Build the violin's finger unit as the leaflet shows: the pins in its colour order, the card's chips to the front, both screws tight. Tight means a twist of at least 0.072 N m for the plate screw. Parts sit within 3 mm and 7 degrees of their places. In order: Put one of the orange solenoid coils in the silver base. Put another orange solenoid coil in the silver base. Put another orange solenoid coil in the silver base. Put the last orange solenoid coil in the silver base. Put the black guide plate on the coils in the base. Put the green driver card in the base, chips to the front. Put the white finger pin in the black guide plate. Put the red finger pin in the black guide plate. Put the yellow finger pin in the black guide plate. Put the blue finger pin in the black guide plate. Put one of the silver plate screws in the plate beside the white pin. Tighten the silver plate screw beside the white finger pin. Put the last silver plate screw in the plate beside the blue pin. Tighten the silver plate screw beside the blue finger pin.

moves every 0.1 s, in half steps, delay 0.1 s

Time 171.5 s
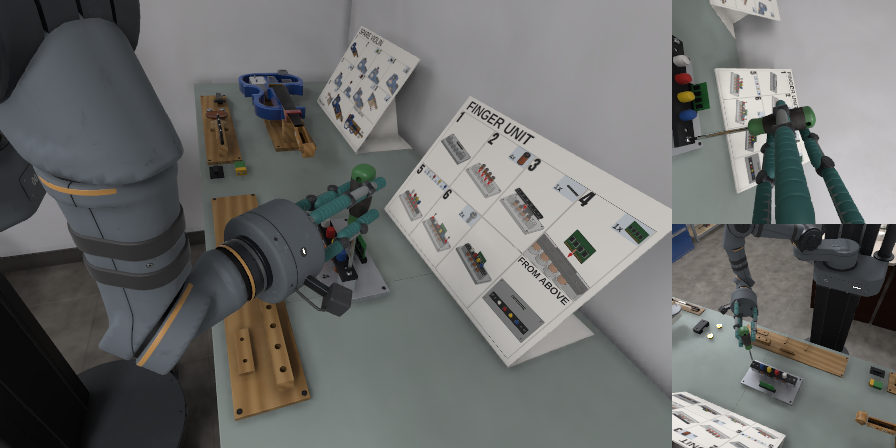C538 R515571356564506577464414536044e461507301

R498506499500510500500
R498504499500518500500
R498504499499526502500
R500504500499532502500
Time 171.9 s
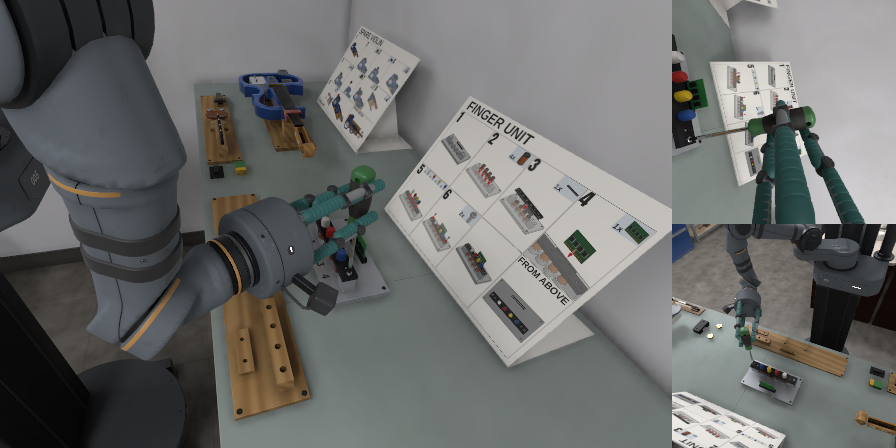C538 R514571356571505570467414539044e462509302

R498504499499534502500e516510557
R498502499500534500500e507512577
R497504498500534500500
R497504496499534502500e495510607
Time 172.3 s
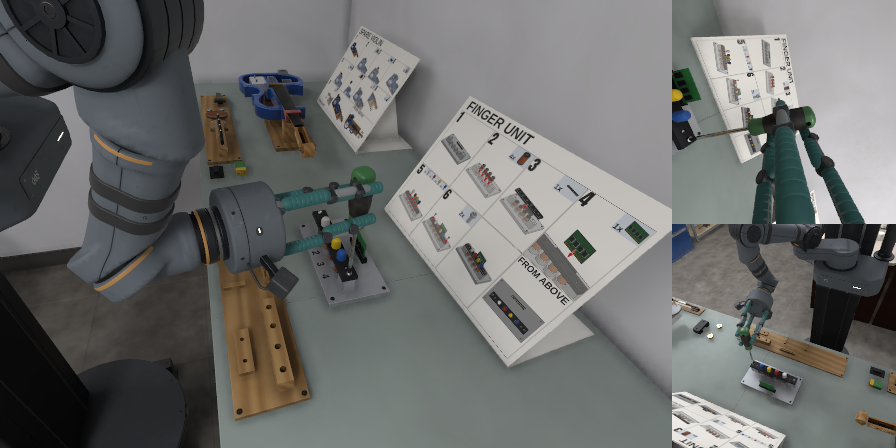C538 R514571356587504549478414547044e465510315

R499506497501536503500
R497506496499536502500
R497504496499532502500e483504616
R499504497499526502500e479496591
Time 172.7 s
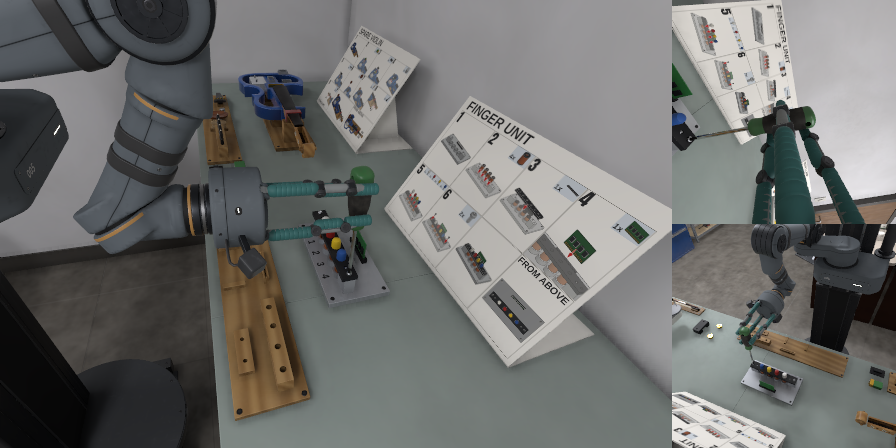C538 R513571356596504526490414550044e463513339

R500502496501512503500
R500500496499498502500
R500494496499494502500e492482470
R499486497497494501500e486476472
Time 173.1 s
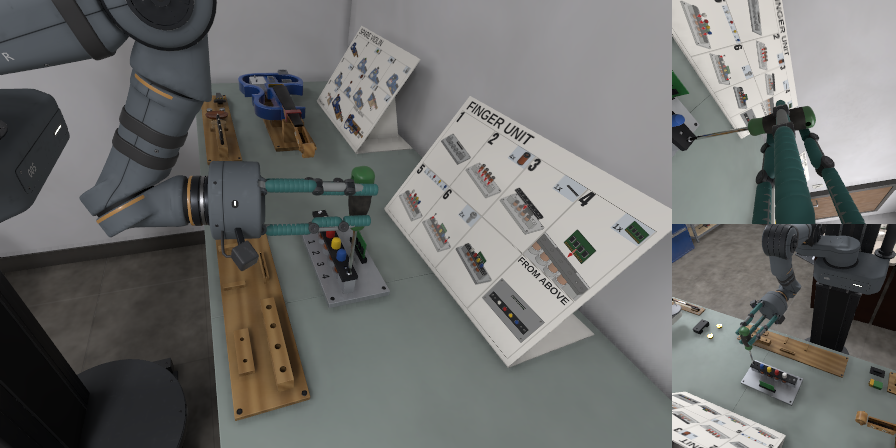C538 R514571356598505521493414550044e460512347

R498480499
R497480501
R502488501
R502492501e490490497
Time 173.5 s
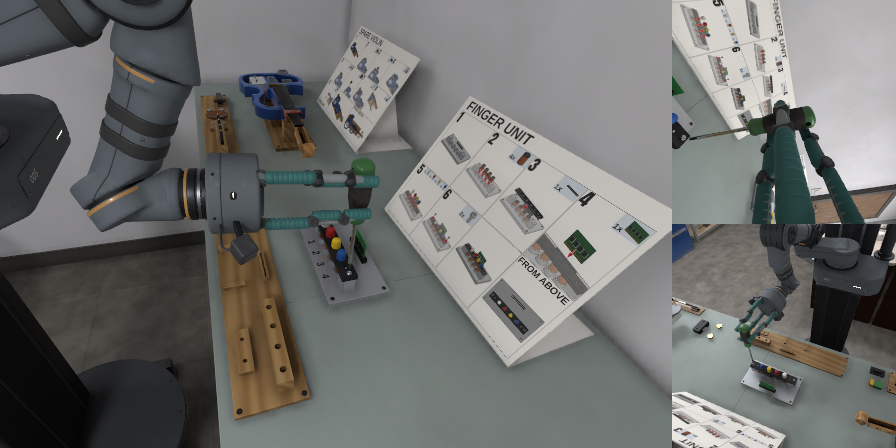C538 R513568355597506523493414551044e458507344

hold
hold
hold
hold
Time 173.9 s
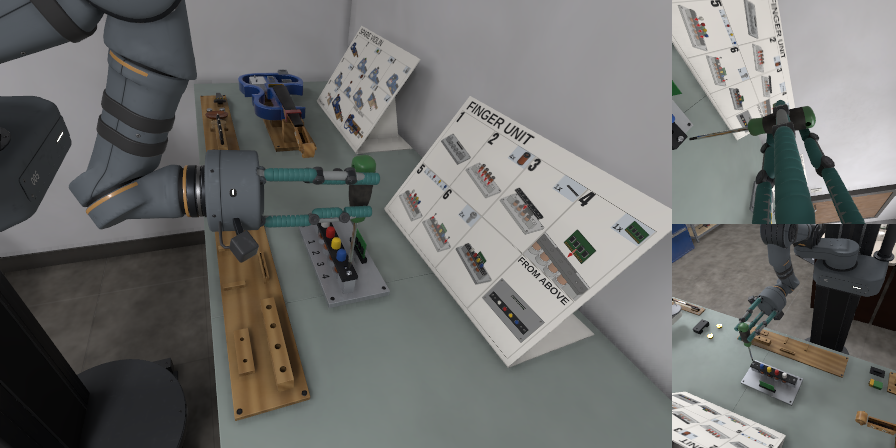C538 R513567355597505523493414551044e457506343

hold
R497492501503498499500
R496486503503496499500
R496482511500490500500
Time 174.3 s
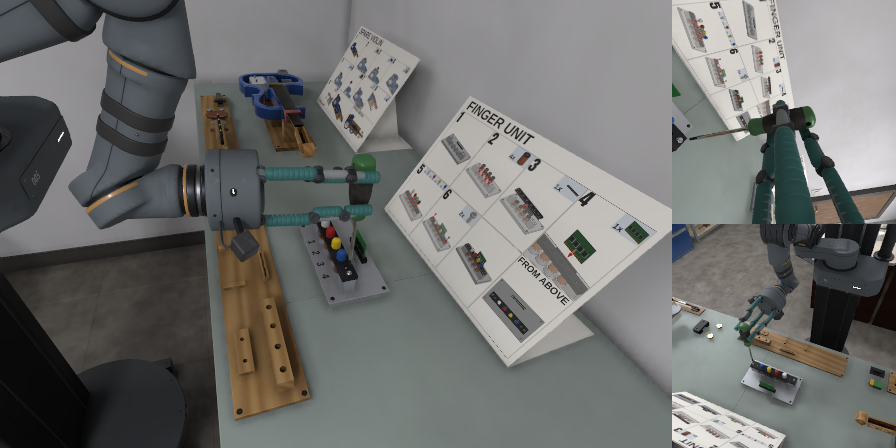C538 R513566356597505524492414550044e457506343

R494482522500482500500
R492488535500470500500e466480442
R489496544501462498500e460484432
R483498550500454500500e478492428
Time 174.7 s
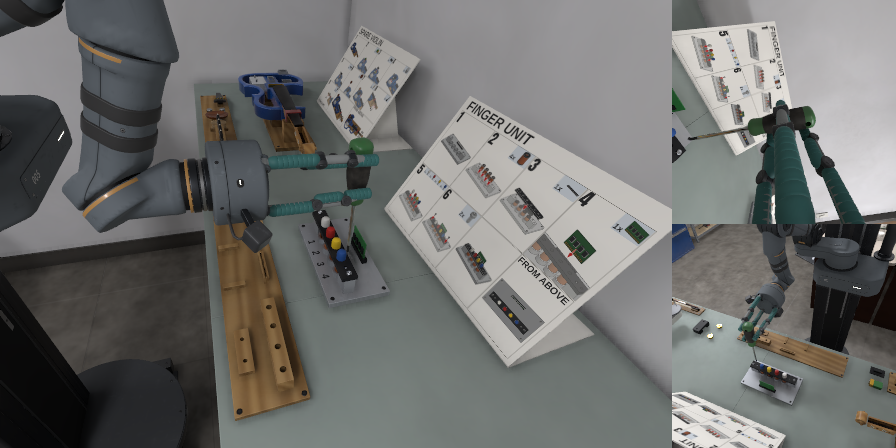C538 R512563362592504539483414548044e453501335

R483500559499450502500
R485500563500448500500
R484500565500448500500
R482500561500448500500
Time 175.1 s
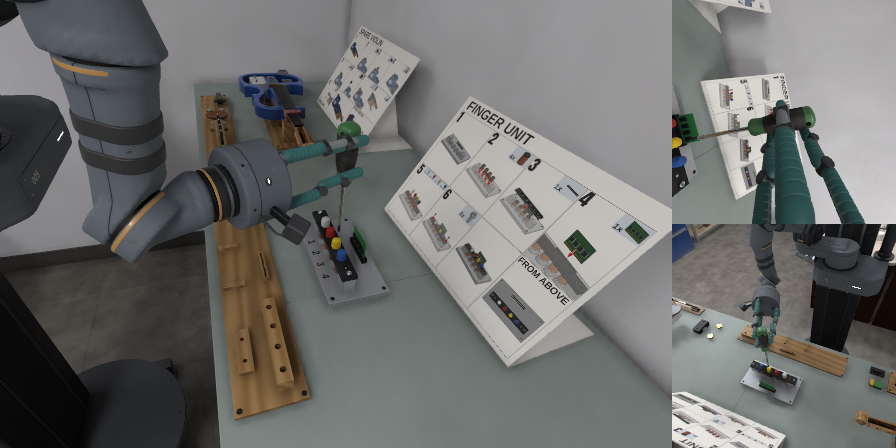C538 R509563374571504570467414539044e451500323

R482500561500450500500
R484500562500450500500
R484500562498450499500
R484504557498454499500
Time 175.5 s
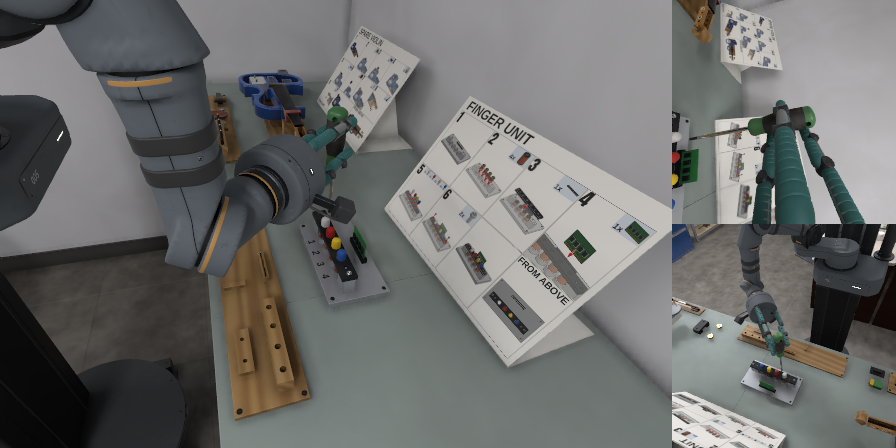C538 R505563387540504592455414524044e457502319

R486506549500462500500
R490512538500472500500
R492518526500480500500
R496516516500488500500
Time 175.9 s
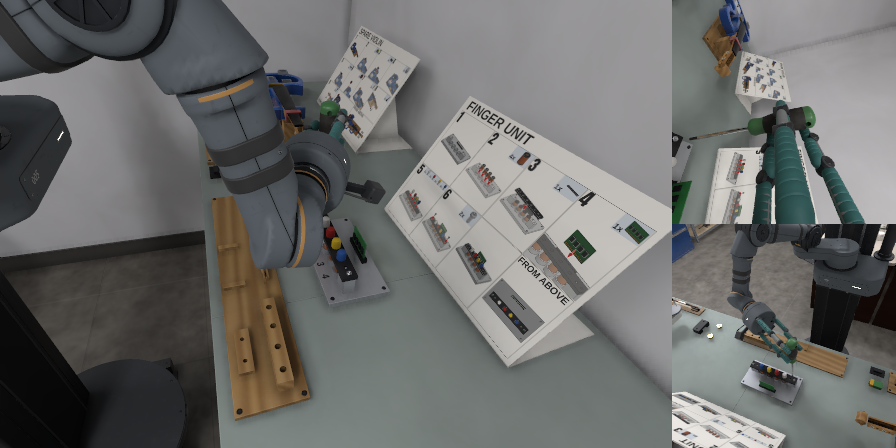C538 R502565397514505599450414511044e464508323

R499510506
R499506502500500500500
hold
hold
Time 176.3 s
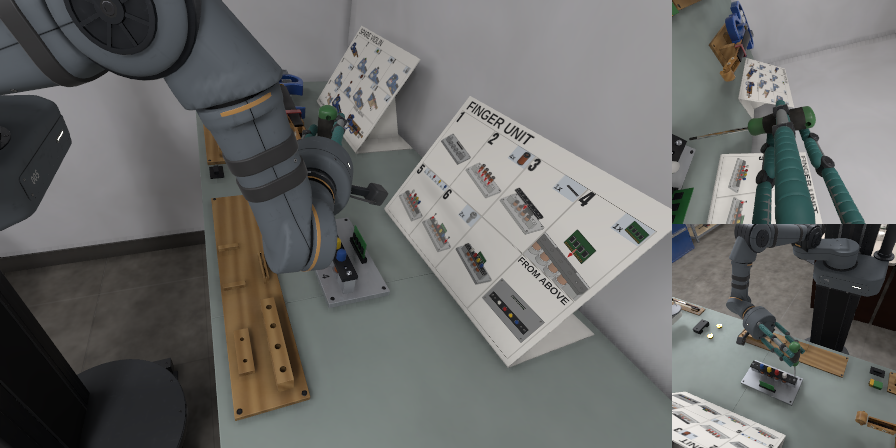C538 R502568399510505599450414509044e466511324

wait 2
R500502496500498500500
R501506489
R501510489
R501510494
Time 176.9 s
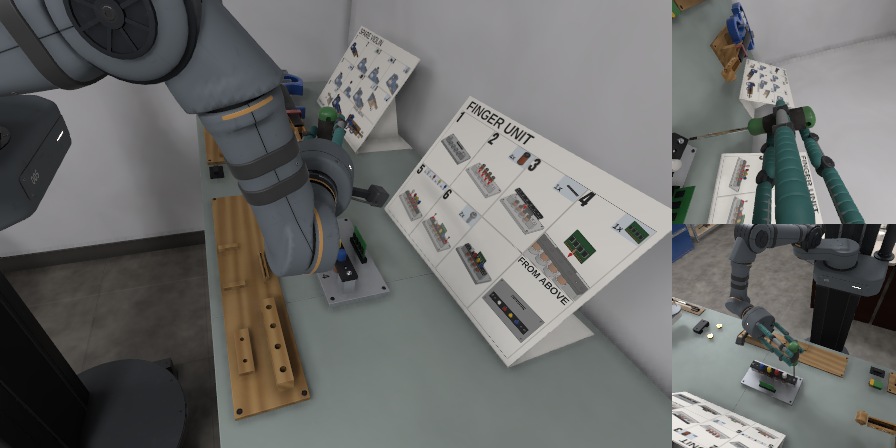C538 R502568398509505599450414509044e467512324

R500508500
R498506503
R498506503
R498504503
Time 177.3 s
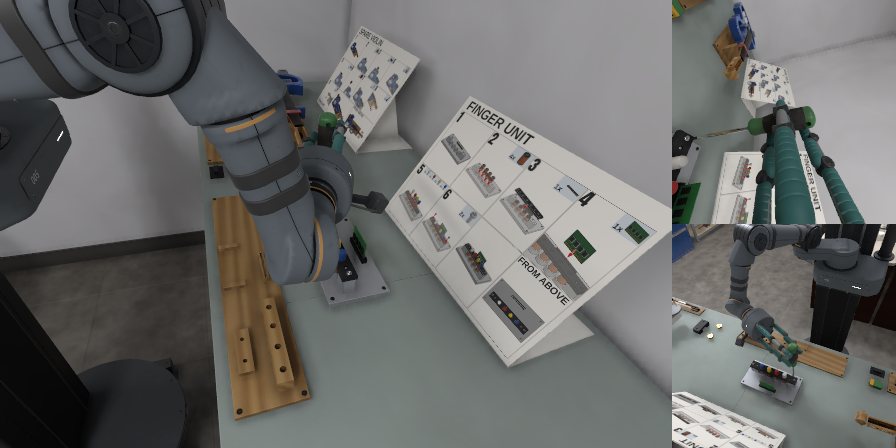C538 R502570397509505599450414509044e467514323

R497504505
R497506505
R499508502
R500510500
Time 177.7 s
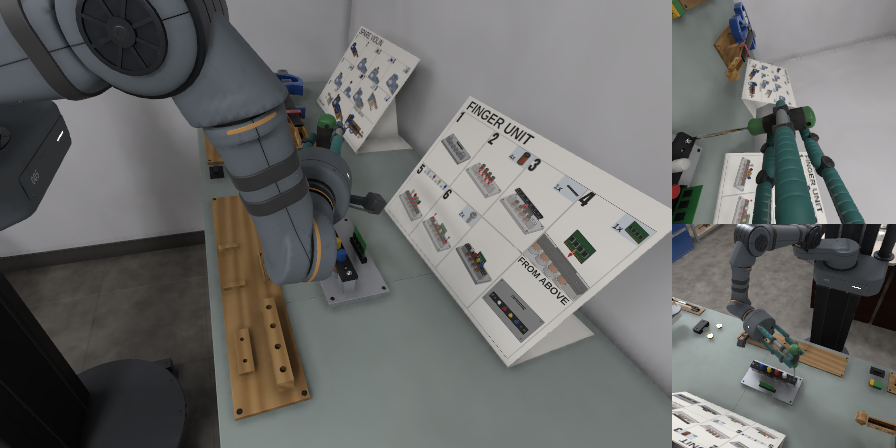C538 R501571398509505599450414509044e467514324

R500508500502508501500
R499508502500520500500e482492504
R497508501500528500500e475490507
R496508500500532500500
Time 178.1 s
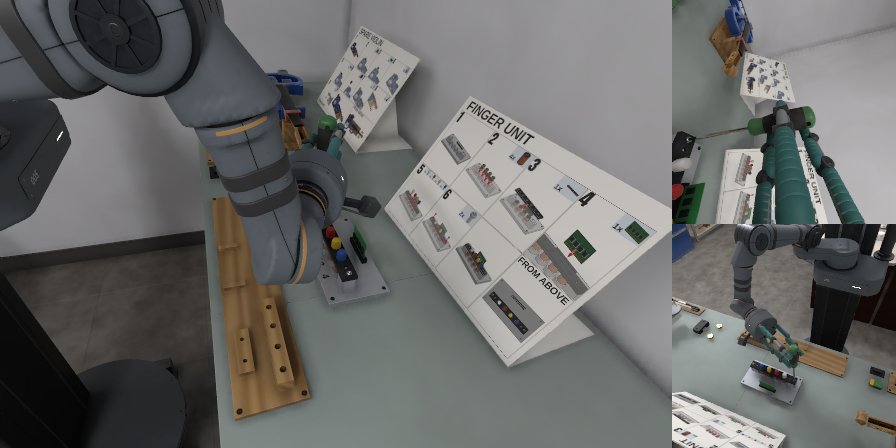C538 R502571398517504598451414513044e466513324

R498506499499532502500
R498506499499532502500
R498506499499534502500
R498506499501536503500
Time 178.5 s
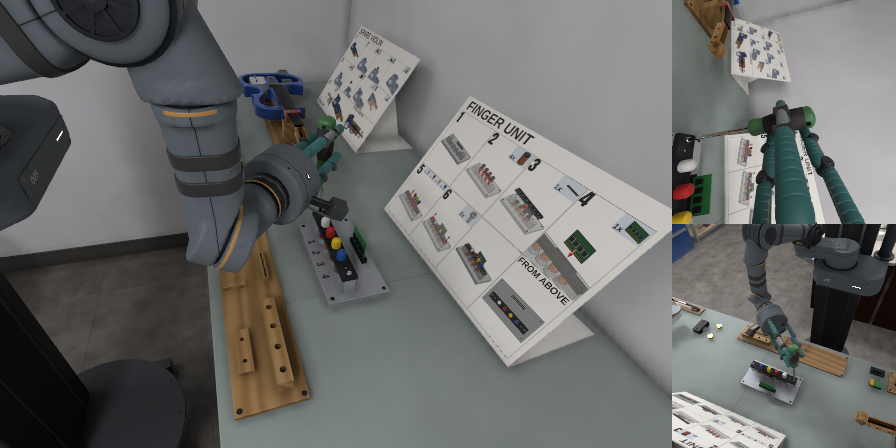C538 R501571397541504591454414524044e461510328

R498508499501536503500
R499508497501536503500
R499508497500530504500
R501508498498524503500
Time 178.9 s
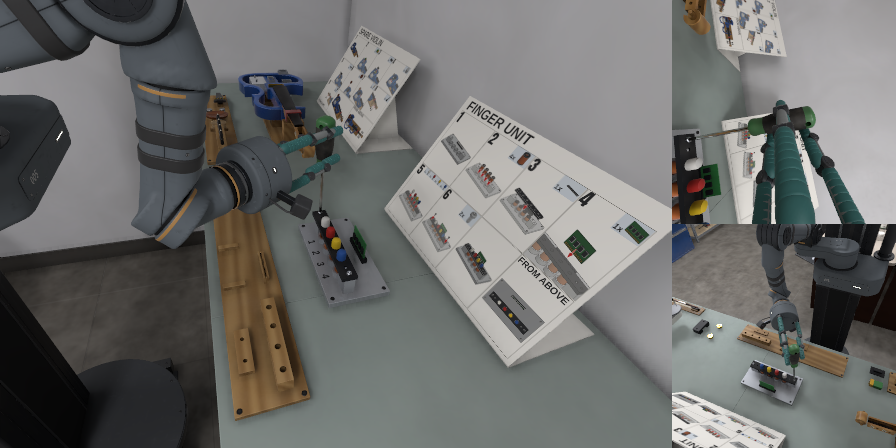C538 R501571397564504577462414535044e457510341

R500506500499510502500
R501504498499496502500
R503498499499492502500
R500490500499494502500
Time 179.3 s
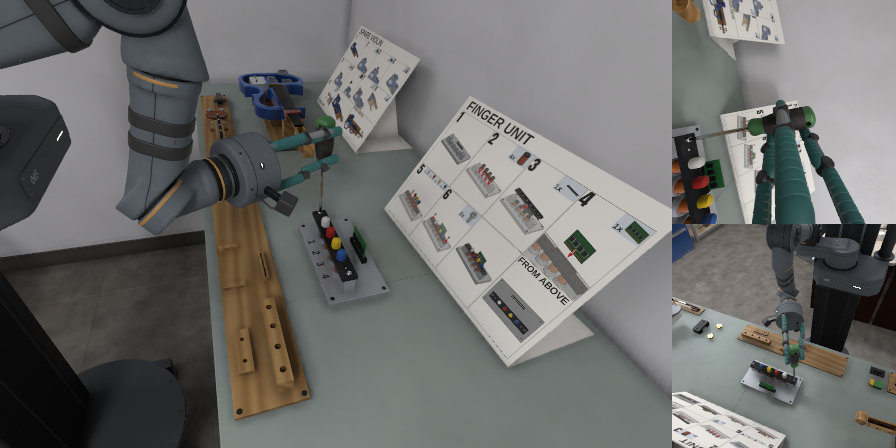C538 R501571397569504572466414538044e455510345

R498484499
R498482499
R500486500
R502492501
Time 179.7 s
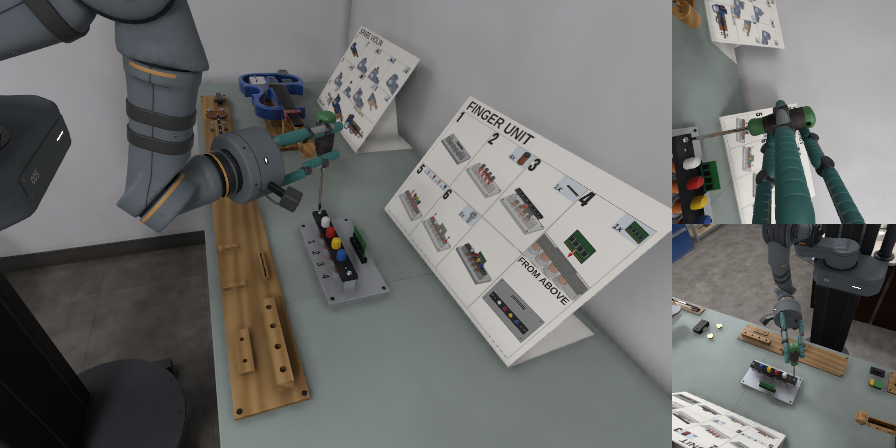C538 R500569397567505574465414537044e455506343

hold
hold
hold
R500496500501500498500
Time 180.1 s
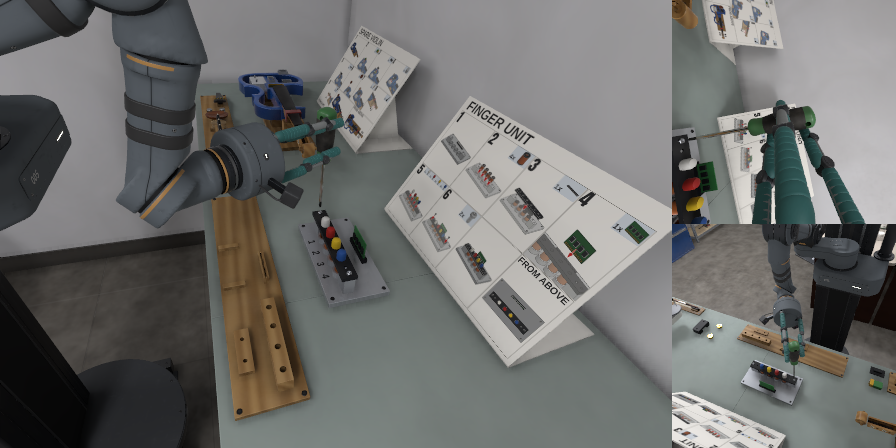C538 R501568397567505574465414537044e455505343

R500490500
R503484499497500498500
R506482497490500497500e487468490
R514484496477496492500e476454482
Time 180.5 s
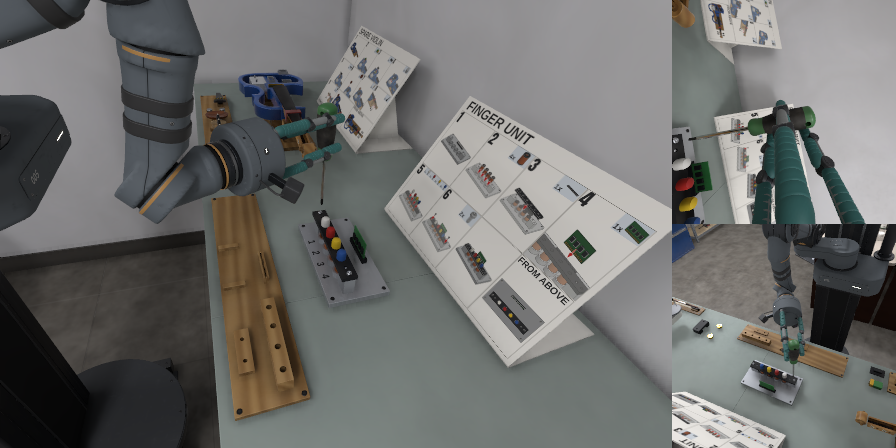C538 R501565397567505574464415539044e454503343

R520492493463494488500
R525508489445486487500
R523526488433476485500e479434468
R514542483428466485500e474446469
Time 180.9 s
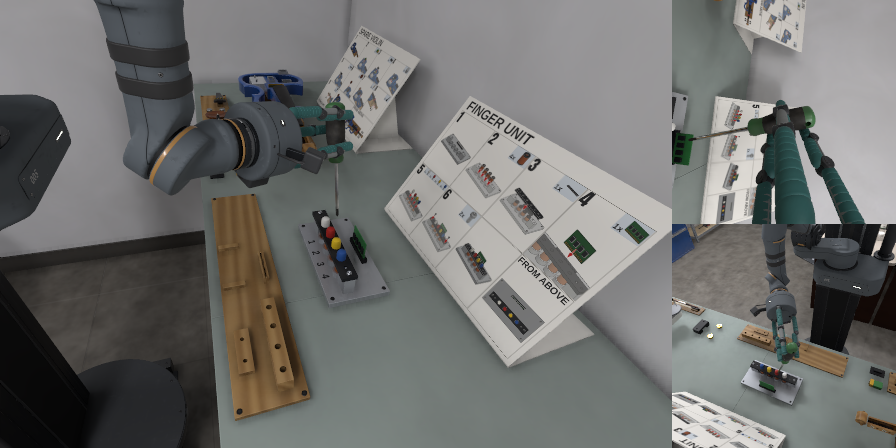C538 R506565395562524575452436560044e451491338

R500550475426458484500
R492558466429452483500
R488564456433446485500
R487564442434440486500
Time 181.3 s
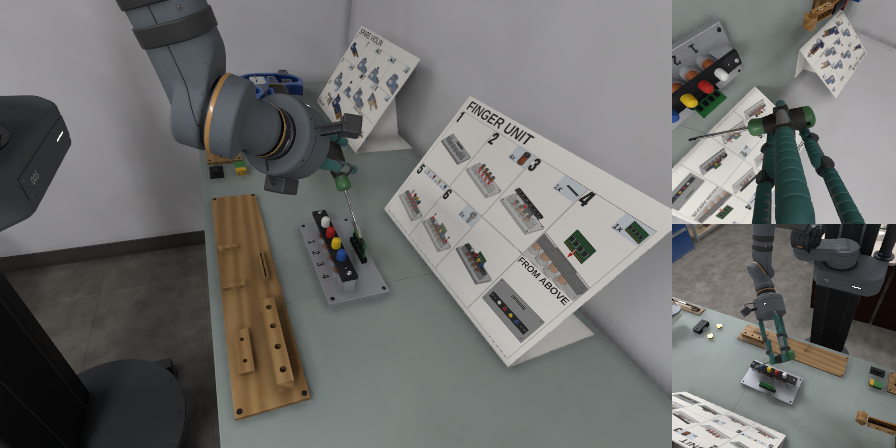C538 R506577389542556571425478562044e447483332

R486562428437434485500
R491564414439430486500
R498566402442428485500
R507566389443426486500
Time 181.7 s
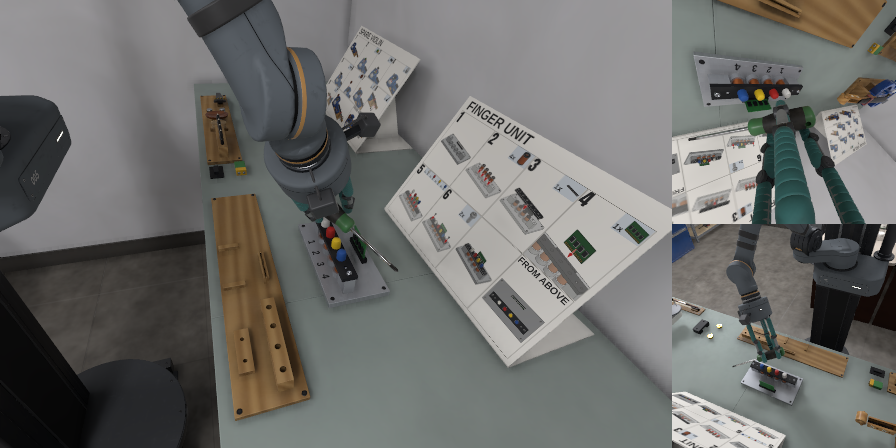C538 R504590372518583553402508519044e452483331

R517564381445422487500
R524564376448422491500
R528564376450424495500
R529560392457432499500
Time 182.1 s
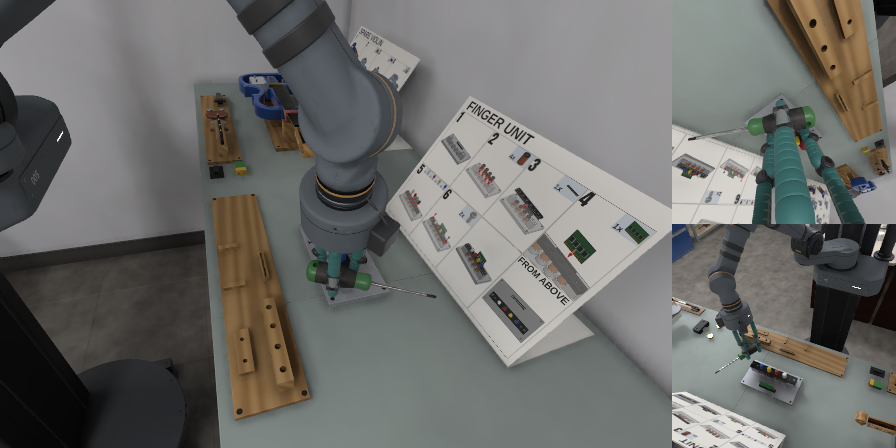C538 R509604346503597523410512458044e462490330

R524556413465444501500
R515550440477462501500
R506544464486476501500
R500532484
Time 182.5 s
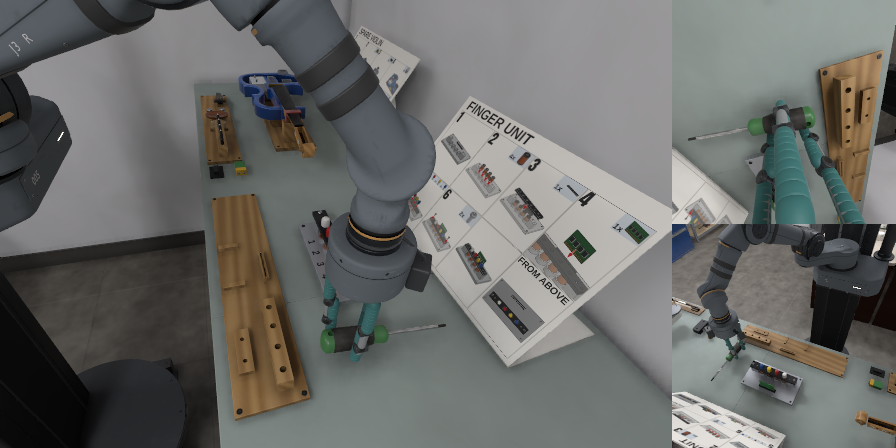C538 R515615328498600501431500427044e471501330

R497520498497496501500
R496512503
R496510503
hold
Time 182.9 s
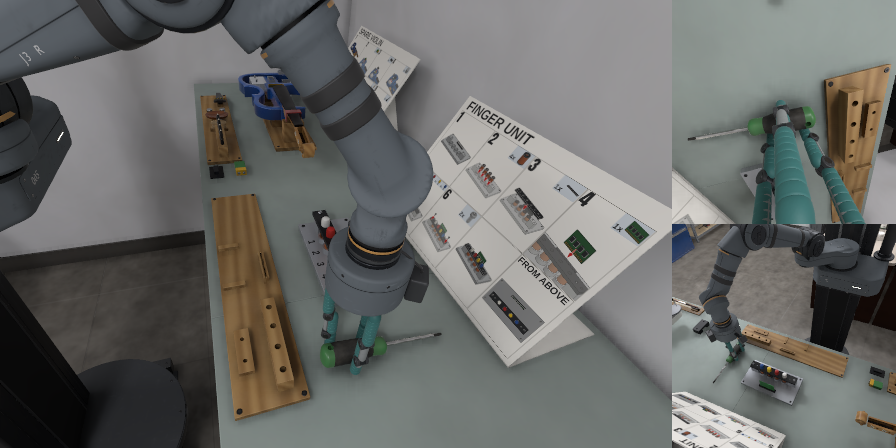C538 R514619327497600499434498425044e473504330

R499502502
hold
R500500500
R500500500
hold
R500500500500500500526
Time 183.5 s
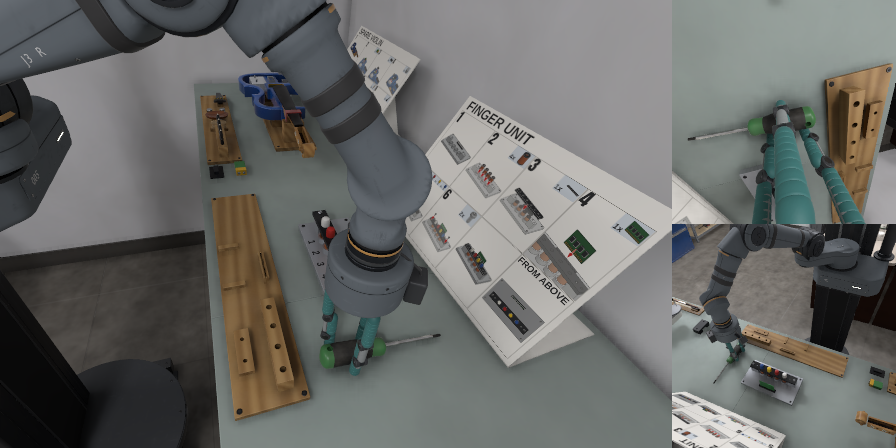C538 R514620327497600499434498425044e473505330

hold
hold
hold
hold
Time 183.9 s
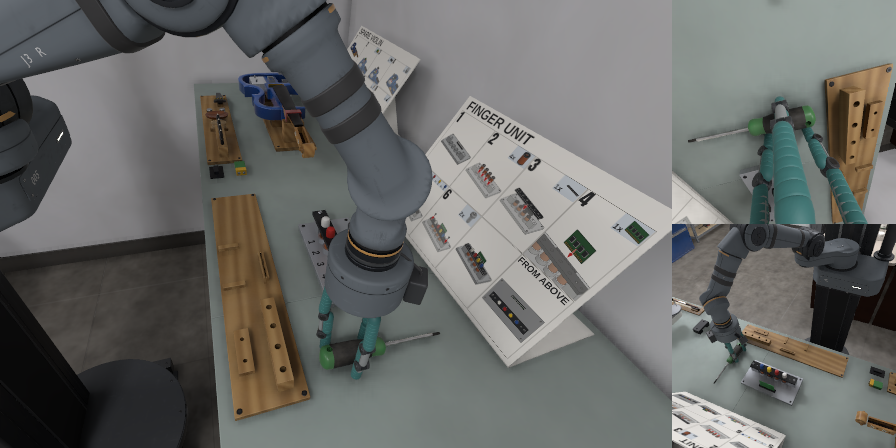C538 R514620327497600499434498425060e474505330

hold
hold
R500492500
R500482500
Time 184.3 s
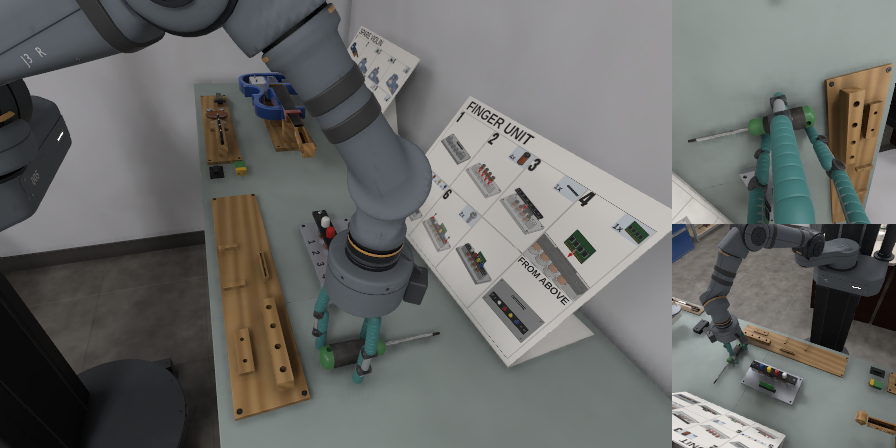C538 R514620327497600499434498425070e474505330

R497466501
R496454500
R489444496
R479438493
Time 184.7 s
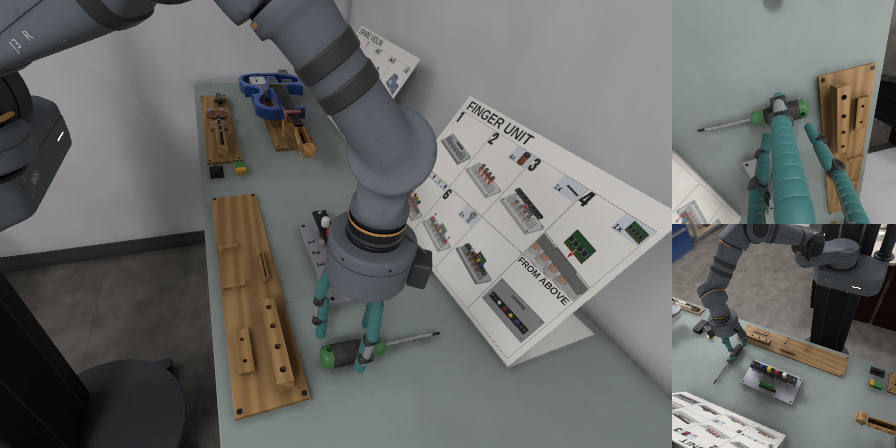C538 R514612327498600499434498425070e471500331

R466434490
R458436488
R455442486
R459450486
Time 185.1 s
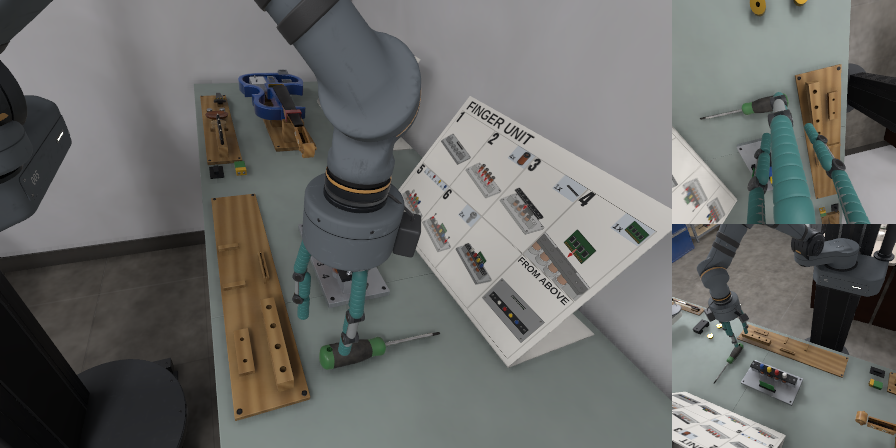C538 R506597325498600499434498425070e462489329

R469464490
R478478494
R488490498
hold
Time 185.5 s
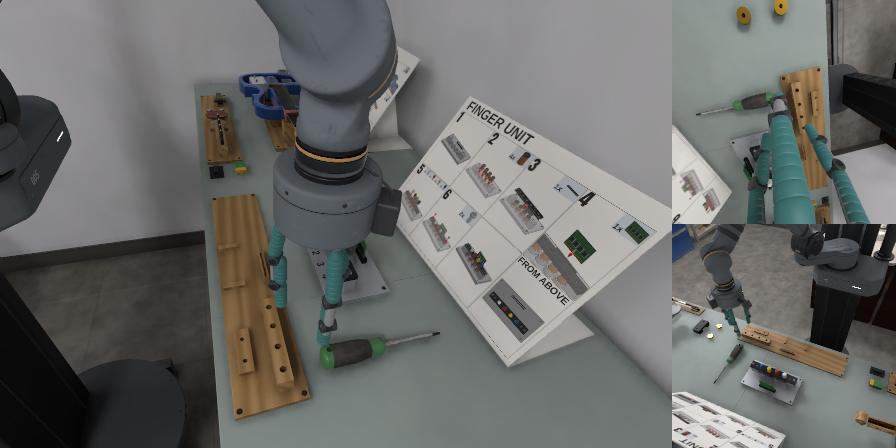C538 R500590323498600499434498425070e454482328

hold
hold
hold
hold
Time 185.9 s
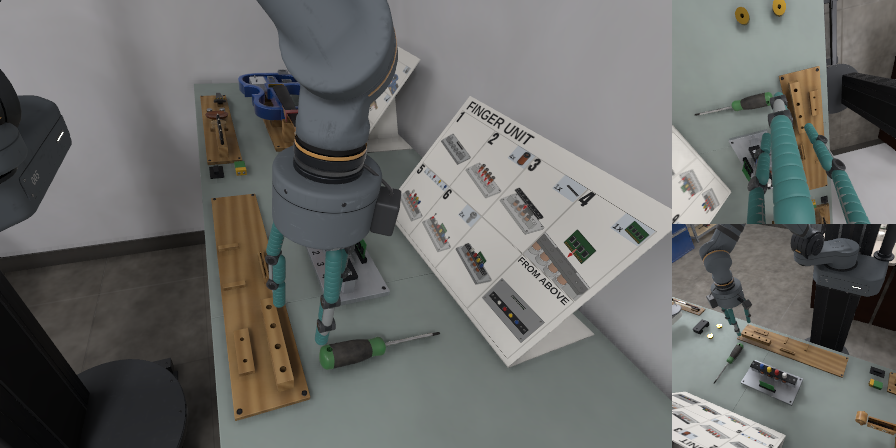C538 R500590323497600499434498425070e454482328

hold
hold
hold
hold
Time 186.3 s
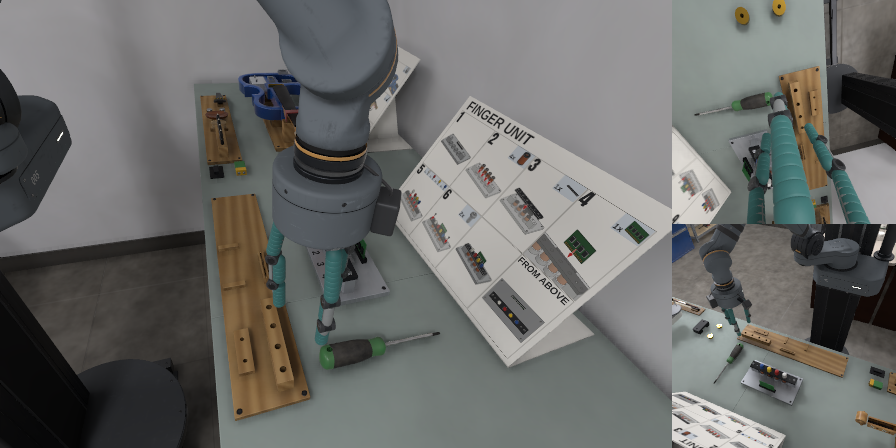C538 R500590323497600499434498425070e454482328

hold
hold
hold
hold
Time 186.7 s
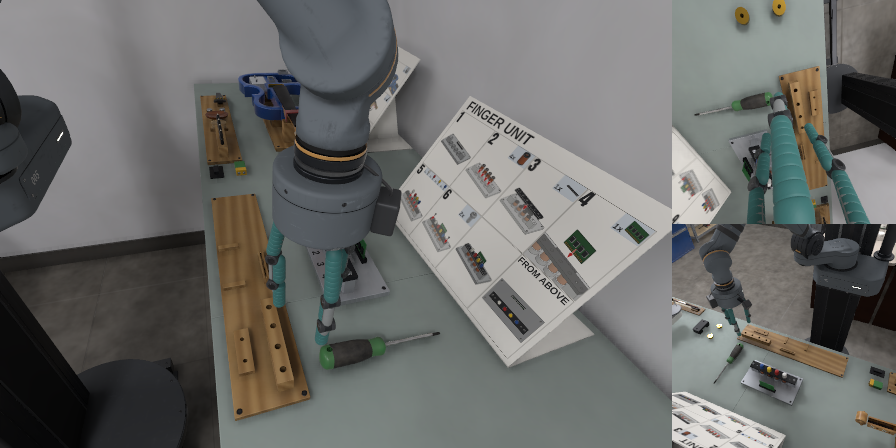C538 R500590323497600499434498425070e454482328

done
